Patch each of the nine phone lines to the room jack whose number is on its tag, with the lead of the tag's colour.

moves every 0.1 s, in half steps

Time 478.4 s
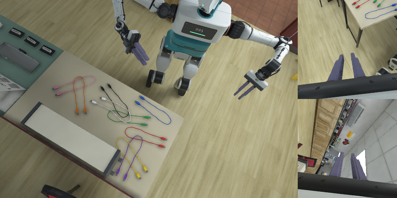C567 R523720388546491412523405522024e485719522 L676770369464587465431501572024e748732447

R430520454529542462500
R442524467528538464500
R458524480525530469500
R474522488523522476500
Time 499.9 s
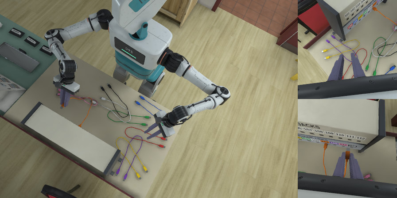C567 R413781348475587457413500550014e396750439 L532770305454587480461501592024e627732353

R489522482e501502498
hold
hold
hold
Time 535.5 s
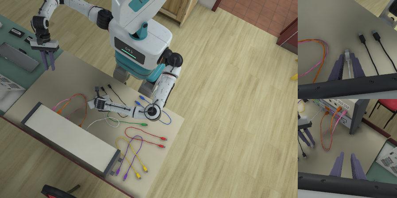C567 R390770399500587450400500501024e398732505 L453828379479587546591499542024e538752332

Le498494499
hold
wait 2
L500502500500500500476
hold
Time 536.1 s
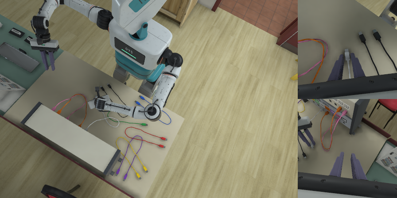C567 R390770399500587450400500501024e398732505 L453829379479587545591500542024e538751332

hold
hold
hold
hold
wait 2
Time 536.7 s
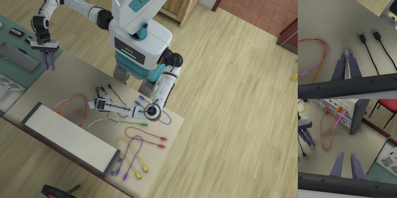C567 R391770399500587450400500501024e398732505 L453829379479587545591500542014e538751332

L500476498
L497446497500498500500
L492416494500482500500
L491404490500462500500
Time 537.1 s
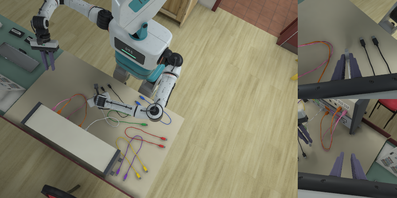C567 R390770399500587450400500501024e398732505 L452815378475587543586500551014e540746330

L486404487500442500500e532424481
Re500498502 L485412483502428500500
L480422478502422500500e518420498
L476432469502422500500e503430505
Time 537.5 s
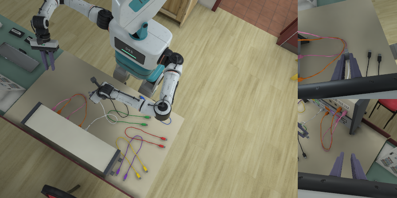C567 R391770399500587450400500501024e398732505 L448797373456587524548500588014e546728327

L474442461502420500500e494440510
L471446458502420500500e480440518
L472448455500420500500
L472448455500420500500
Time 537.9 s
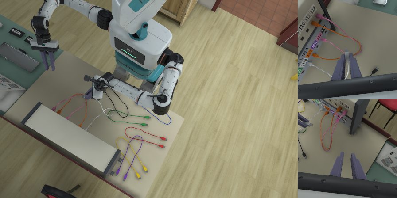C567 R390770399500587450400500501024e398732505 L442785364450587495491500600014e542715331

L469452450502420500500
L467460444502420500500e442460541
L463468437500420500500e436468547
L462478433500422500500e430482551
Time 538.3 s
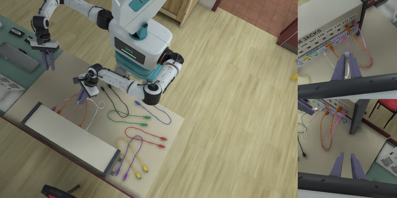C567 R391770399500587450400500501024e398732505 L435777351462587468436500577014e530707340

L464502433500430500500
L467526436498442500500
L472538447499466502500
L479536460499488502500
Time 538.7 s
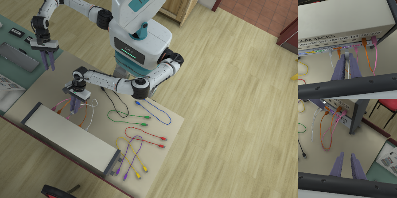C567 R390770399500587450400500501024e398732505 L428782339475587457413500550014e517711348

L490522478
L497508495
hold
hold
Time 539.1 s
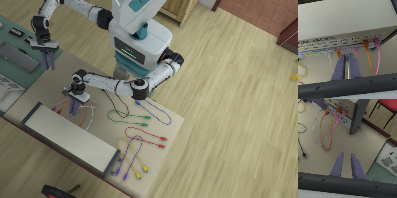C567 R390770399500587450400500501024e398732505 L427784337475586456413500550014e516713347

hold
L500500500
hold
hold
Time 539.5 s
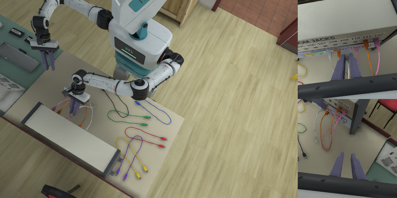C567 R390770399500587450400500501024e398732505 L427784337475587457413500550014e516713347

hold
hold
hold
hold
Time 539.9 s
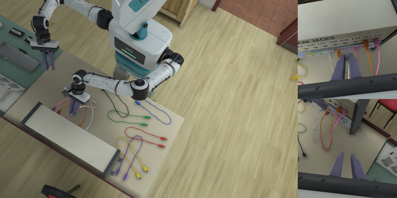C567 R390770399500587450400500501024e398732505 L427784337475587457413500550014e516713347

hold
L492500485
L487500474502500500500
L487500474
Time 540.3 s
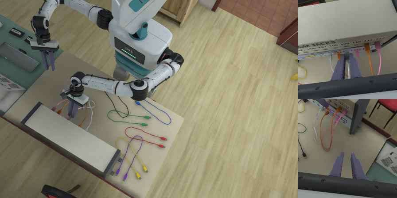C567 R390770399500587450400500501024e398732505 L426784334475587457413500550014e515714347

L489500482
L490500486
L492500485
L493500489
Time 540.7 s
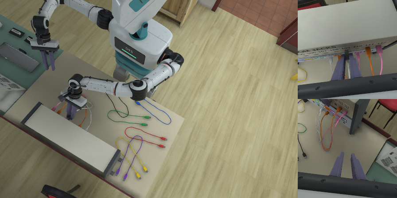C567 R391770400500587450400500501024e398732505 L424784331476587458413500550014e514716348

hold
hold
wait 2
L493500487
L487502481
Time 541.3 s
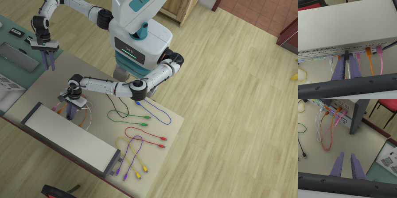C567 R391770400500587450400500501024e398732505 L424784330476587458413500550014e514716348

L485502475
L482502471495500503500e495502505
L486502477493500504500e497496505
L486502479491500506500
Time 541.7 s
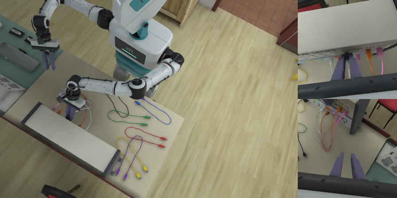C567 R391770400499587450400500501024e398732505 L423784329477587458413501549014e513716349

L493502487495500505500
L498500499500500502500
L500498500
hold
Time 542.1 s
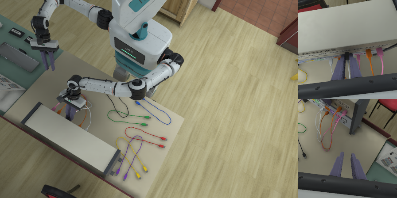C567 R390770399500587450400500501024e398732505 L423784329476587457413500549014e514716349

hold
L498500499500500500510
hold
hold
L500500500
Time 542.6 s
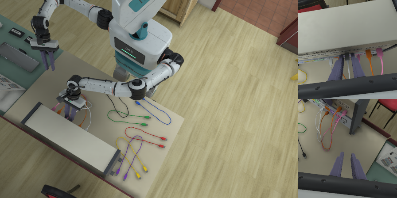C567 R390770399500587450400500501024e398732505 L423784329476587457413500549024e513716349

L503496503
L507476513
L518458522
L545448530502496500500
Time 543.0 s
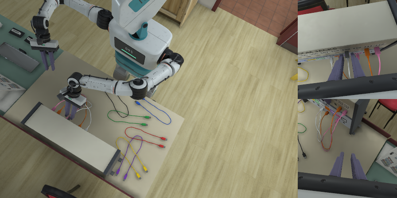C567 R390770399500587450400500501024e398732505 L425779332476587457413500549024e515712348

L574452531502488500500e551448481
L601472524500484500500e565450473
L619496513500480500500e574464465
L625510503500478500500e576476464
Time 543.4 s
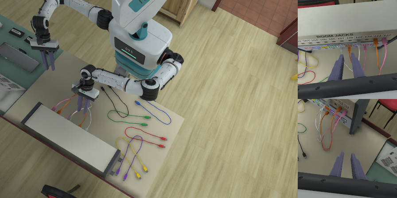C567 R390770400500587450400500501024e398732505 L445773337480587455408499540024e529703342

L627516495501476498500e575482469
L627520488501474498500e575488471
L626520483501472498500e576494473
L624524475501472498500e578500476
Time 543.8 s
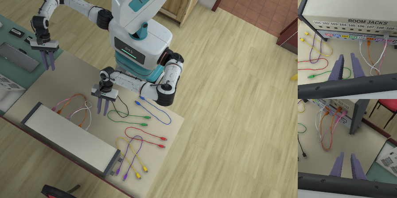C567 R390770399500587450400500501024e398732505 L472776335488587452403499523024e546700336

L621526463501470498500e581504479
L616530452500470498500
L609532441500470498500
L600536431501470498500
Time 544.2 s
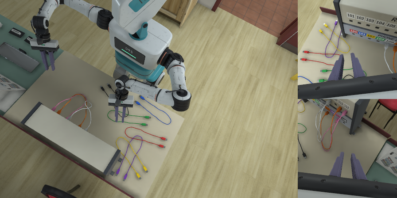C567 R390770399500587450400500501024e398732505 L497782325499587450400499501024e565703331

L592536423500470498500e574528490
L584538417500470498500e564528494
L574538411500470500500e555530496
L567540405500472500500e545532497
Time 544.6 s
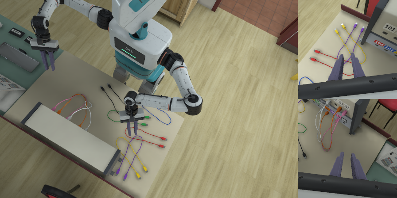C567 R390770399500587450400500501024e398732505 L515790307510587452402500479024e580709330

L561538400498474499500e530532496
L554538397498474499500e517528496
L550538396500476500500e507528494
L545540394500478500500e504542491
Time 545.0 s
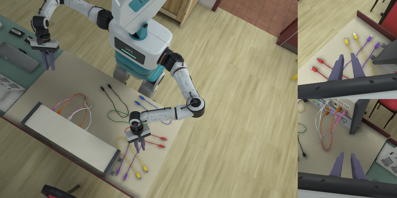C567 R390770399500587450400500501024e398732505 L528799285520587455408500460024e584716329

L540544397498480500500
L533554409498482500500
L523562426498486500500
L510562458
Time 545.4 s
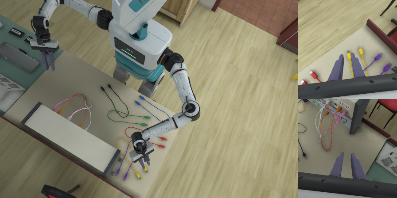C567 R390770399500587450400500501024e398732505 L536811266526587458415501447024e581725326

L498552486
L496528499
hold
L496500501
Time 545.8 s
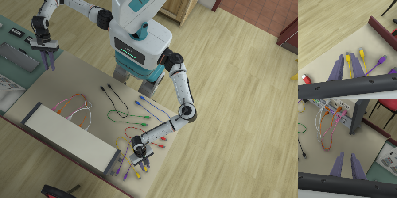C567 R390770399500587450400500501024e398732505 L536818264526587458415500447024e579729325

L498500500
hold
hold
L498522500500496500500
L498546500500494500500
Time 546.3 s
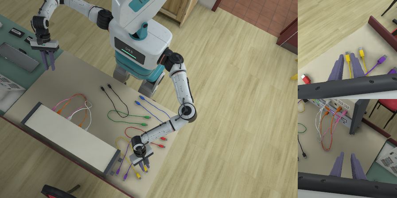C567 R391770400500587450400500501024e398732505 L536819264526587458416500446024e578730325

L498554500500494500500
L500546500500496500500e479518497
L500526500
hold
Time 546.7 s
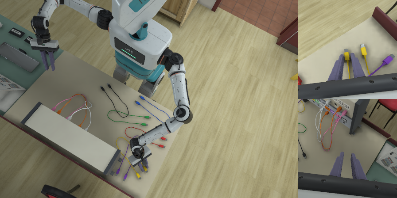C567 R390770400500587450400500501024e398732505 L536828264528587459417500444024e574734325

L500502500500498500500
L500502500500498500476
L500502500500500500500
hold
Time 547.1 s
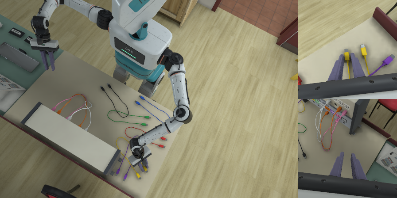C567 R390770400500587450400500501024e398732505 L536828264529587459418500443019e574734324

hold
hold
hold
L498478500
L495452503
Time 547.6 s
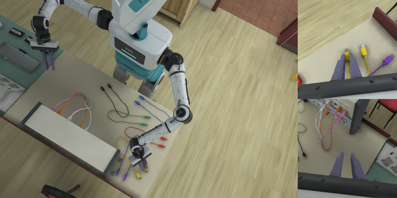C567 R390770399500587450400500501024e398732505 L536827264528587459418500443014e574733325

L491422506500504500500
L489402507500510500500e524452506
L487388507500516500500e532446511
L484384510500524500500e532450512
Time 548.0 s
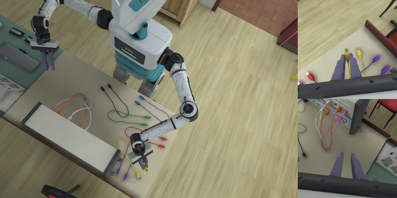C567 R390770399500587450400500501024e398732505 L533807265525587457414499450014e580724326

L470388520500528500500e529452515
L455398534501530498500
L438416549501534498500
L425436562500536500500
